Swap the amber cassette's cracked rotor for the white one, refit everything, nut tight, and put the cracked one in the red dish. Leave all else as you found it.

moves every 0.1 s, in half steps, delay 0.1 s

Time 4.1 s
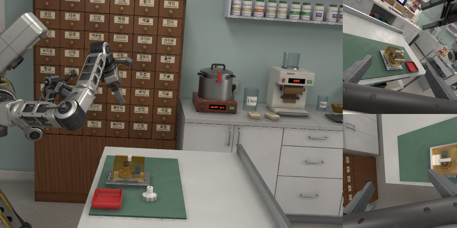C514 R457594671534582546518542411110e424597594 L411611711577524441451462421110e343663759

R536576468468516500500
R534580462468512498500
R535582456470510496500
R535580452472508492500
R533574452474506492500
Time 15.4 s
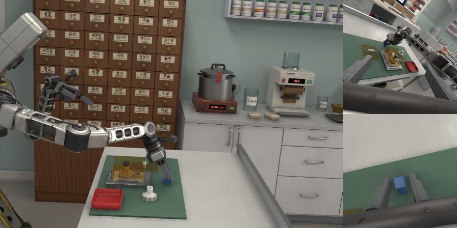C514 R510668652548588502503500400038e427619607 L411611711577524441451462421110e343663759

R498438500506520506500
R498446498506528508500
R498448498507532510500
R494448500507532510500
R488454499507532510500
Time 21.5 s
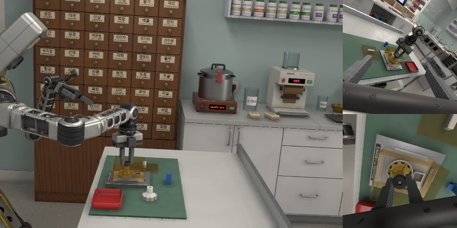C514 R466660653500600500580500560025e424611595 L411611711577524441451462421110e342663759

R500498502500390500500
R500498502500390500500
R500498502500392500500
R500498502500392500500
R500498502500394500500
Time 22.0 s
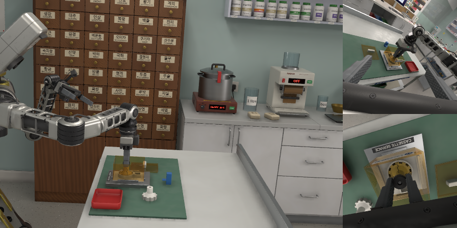C514 R466660653500600500479500598025e424611595 L411611711577524441451462421110e342663759

R500498502500418500500
R500498502500448500500
R500498502500474500500
hold
hold
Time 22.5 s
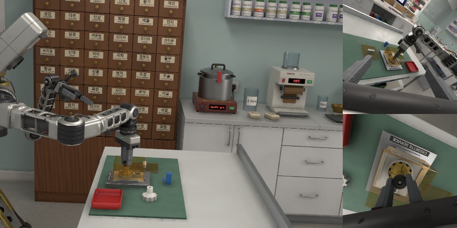C514 R466660653500600500438500579025e424610595 L411611711577524441451462421110e342663759

R500500502500546500512
R500500502500592500500
R500500498500610502500e502496502
R500500498500610500500
R500500498500610500500
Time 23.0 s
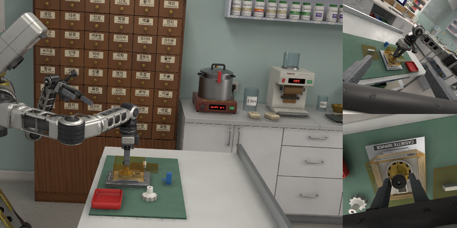C514 R466660654500600500510500600037e424610595 L411611711577524441451462421110e343663759

R500502500500610500500
R500502500500610500500
R498500500500610500500
R500498500500608500500
R500500500500608500500
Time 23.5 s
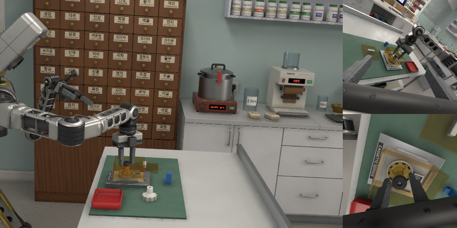C514 R466660653500600500591500542037e424611595 L411611711577524441451462421110e343663759

R500500500500610500500
R500500500500610500500
R500500500500610500500
R500500500500610500500e500500500
R500500500500610500500
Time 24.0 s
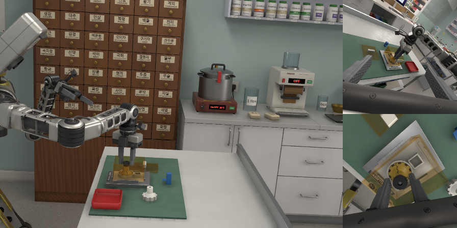C514 R466660654500600500582500443037e424612595 L411611711577524441451462421110e343663759

R500500500500610500500
R500500500500608500500
R500500500500608500500
R500500500500610500500
R500500500500610500500
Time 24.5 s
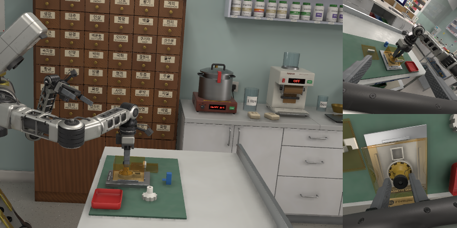C514 R466660654500600500502500400037e424613595 L411611711577524441451462421110e342663759

R500500500500610500500e500500500
R500500500500610500500
R500500498500610500500
R500500498500608500500
R500500500500608500500
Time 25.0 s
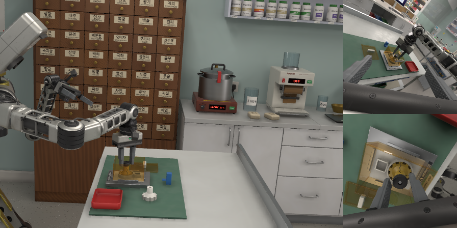C514 R466660653500600500410500457037e424614595 L411611711577524441451462421110e342663759

R500500502500606500500
R500500502500582500500
R500500500500546500463
R500500498500480500500
R500500500500420500500
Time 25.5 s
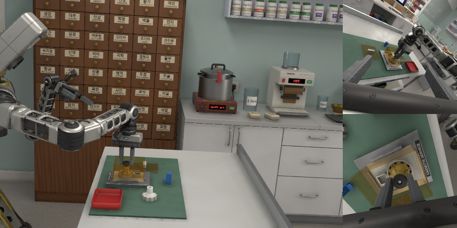C514 R466660654500600500400500506025e424615595 L411611711577524441451462421110e342663759

R500500500500394500500e500486496
R500500500500390500500
R502500500500390500500
R502500500500390500500
R502500500500392500500
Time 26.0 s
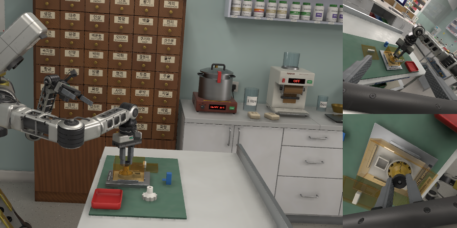C514 R465660653500600500435500424025e424613595 L411611711577524441451462421110e343663759

R502500500500392500500
R502500500500390500500
R504500500500390500500
R504500502500390498500
R504500502500390498500
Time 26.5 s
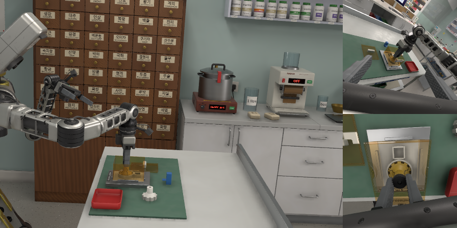C514 R465660653500600500542500409025e424612595 L411611711577524441451462421110e343663759

R502500502500390498500
R502500502500390498500
R502500504500390498500
R502500504500390500500
R502500504500390500500
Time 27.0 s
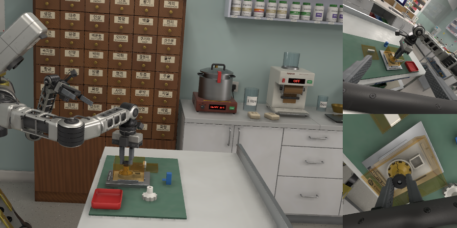C514 R466660653499600500600500491025e424612595 L411611711577524441451462421110e343663759

R502500504502390498500
R500500504502390500500
R500500504500390500500
R500500504502390500500
R500500504502390500500
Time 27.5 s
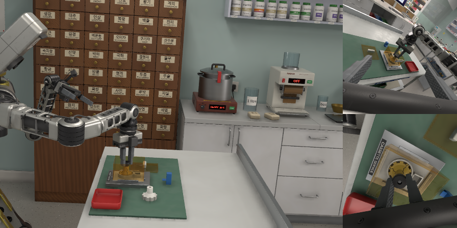C514 R466660653500600500558500581025e424611595 L411611711577524441451462421110e343663759

R498500504500390500500e498490496
R498500502500390500500
R498500502502390500500
R498500502502394500500
R498500502500418500500
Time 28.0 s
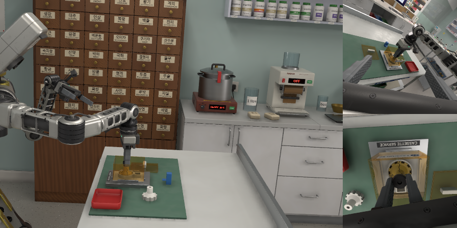C514 R466660653500600500469500595025e424610595 L411611711577524441451462421110e343663759

R498500502500446500500
R498500500502472500500
hold
hold
R498500500500548502512
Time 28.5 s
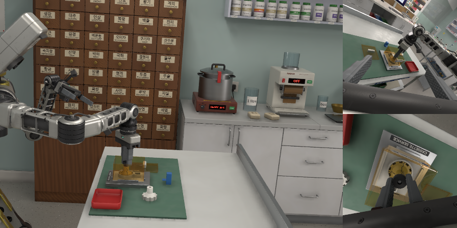C514 R466660653500600500438500578025e424610595 L411611711577524441451462421110e343663759

R498500500500594502500
R498500500502610500500
R500500500502610500500
R500500500500610500500
R500500500500610500500
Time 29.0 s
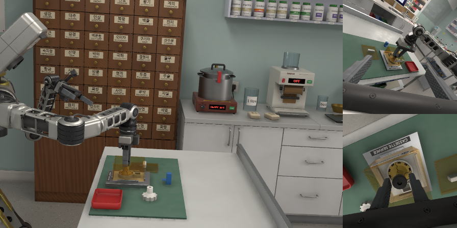C514 R466660653500600500530500595037e424611595 L411611711577524441451462421110e343663759

R500500500500608500500
R500500500500610500500
R500500500500610500500e502496502
R500500500500610500500
R500500500500610500500
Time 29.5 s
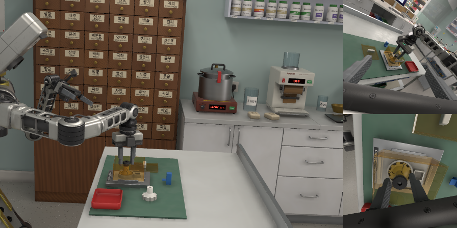C514 R466660653500600500598500522037e424611595 L411611711577524441451462421110e343663759

R500500500500608500500
R500500500500608500500
R500500500500610500500
R500500500500610500500
R500500500500610500500
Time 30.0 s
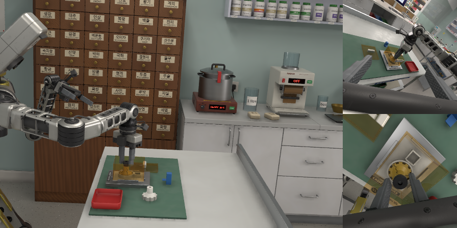C514 R466660653500600500568500427037e424612595 L411611711577524441451462421110e343663759

R500500500500610500500
R500500500500610500500
R500500500500608500500
R500500500500608500500
R500500500500610500500e500498500
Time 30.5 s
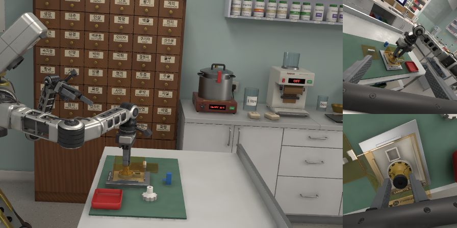C514 R466660653500600500472500404037e424614595 L411611711577524441451462421110e343663759

R500500500500610500500
R500500500500610500500
R500502500500610500500
R500500500500610500500
R500500500500604500500
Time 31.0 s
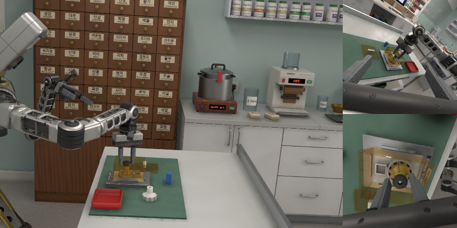C514 R466660653500600500403500477037e424614595 L411611711577524441451462421110e342663759

R500500500500580500500
R500500500500546500463
R500500500500480500500
R500500500500420500500
R500500500500396500500
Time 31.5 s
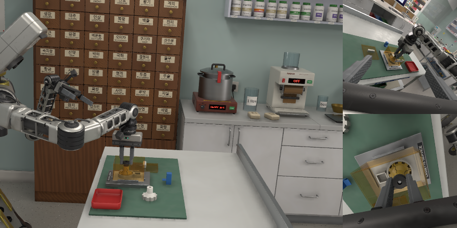C514 R466660653500600500401500486026e424615595 L411611711577524441451462421110e342663759

R500500500500392500500
R500500500500390500500
R502500500500390500500
R502500500500390500500
R502500500500390500500
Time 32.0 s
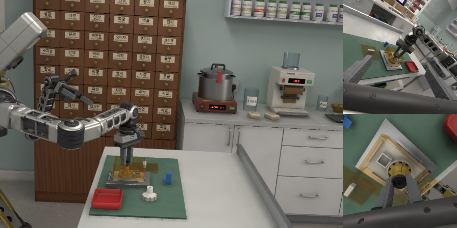C514 R466660653500600500461500408025e424614595 L411611711577524441451462421110e342663759

R502500502500390500500e500488498
R502500502500390500500
R502500502500390500500
R502500502500390500500
R502500502502390500500
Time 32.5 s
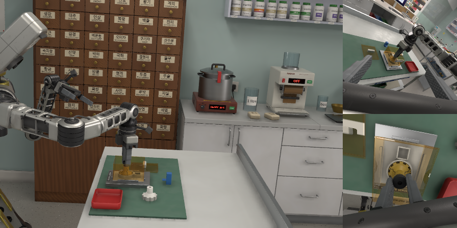C514 R466660653500600499560500420025e424612595 L411611711577524441451462421110e342663759

R502500502502390500500
R502500502502390500500
R502500502502390500500
R500500502502390500500
R500500502502390500500
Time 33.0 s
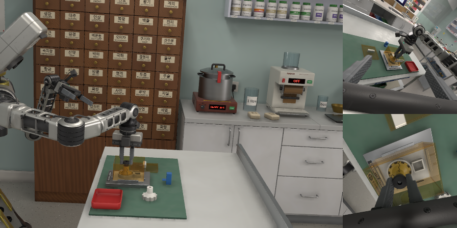C514 R466660653500600500599500512025e424611595 L411611711577524441451462421110e342663759

R500500502500390500500
R500500502500390500500
R500500502500390500500
R500500502500390500500
R500500502500390500500
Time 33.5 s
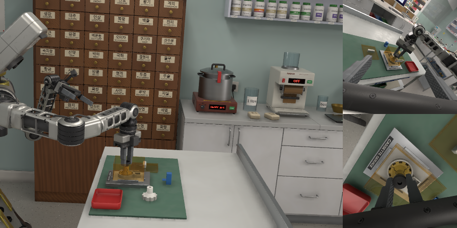C514 R466660653500600500549500587025e424611595 L411611711577524441451462421110e342663759

R500500502500392500500
R500500502500392500500
R500500502500394500500
R500500502500418500500
R500500502500446500500
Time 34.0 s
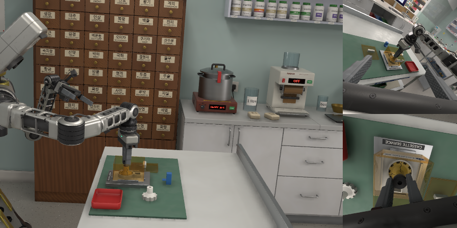C514 R466660653500600500448500586025e424610595 L411611711577524441451462421110e342663759

R500500502500472500500
hold
hold
R500500502500548500512e498494496
R500500502500594500500
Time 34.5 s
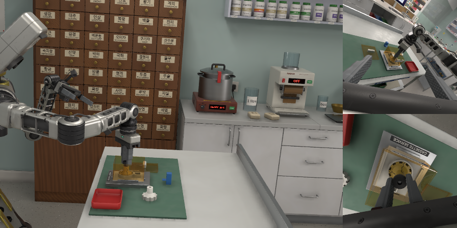C514 R466660653500600500450500586037e424610595 L411611711577524441451462421110e343663759

R500500500500610500500
R500500498500610500500
R500500498500610500500
R500500500500610500500
R500500500500608500500
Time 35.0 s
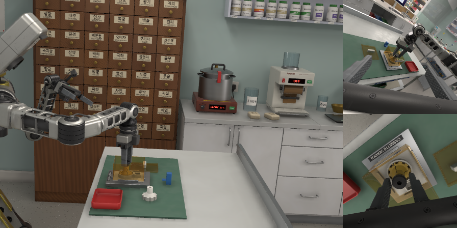C514 R466660653500600500549500587037e424610595 L411611711577524441451462421110e343663759

R500500500500608500500
R500500500500610500500
R500500500500610500500
R500500500500610500500
R500500500500610500500
